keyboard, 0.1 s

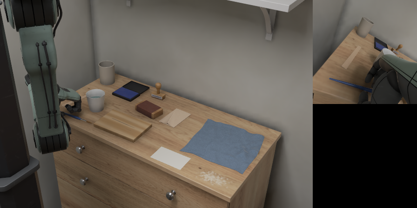R -365 932 1426, -4 100 5, 74 0 67, 14, tips 22 33 128, 23 80 130, 8 52 90, -13 48 80. Camera 936, 0 52 85, 100 -1 0

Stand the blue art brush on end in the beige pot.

-
